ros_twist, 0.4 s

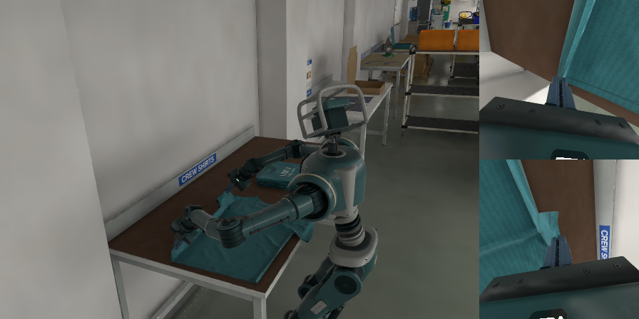R 582 -126 935, 68 0 -74, 74 -2 68, 3. L 600 312 868, 50 0 -86, -86 1 -50, 3. Base. Camera -334 1490 1829, 43 -83 -37, -89 -44 -5

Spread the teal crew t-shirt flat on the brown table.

right_twist: {linear: {x: -0.148, y: 0.006, z: -0.044}, angular: {x: 0.00, y: 0.07, z: -0.01}}
right_gripper: {position: 0.005}
left_twist: {linear: {x: -0.061, y: 0.003, z: -0.016}, angular: {x: 0.01, y: -0.08, z: -0.01}}
left_gripper: {position: 0.006}
cmd_vel: {linear: {x: 0.000, y: 0.000}, angular: {z: 0.000}}
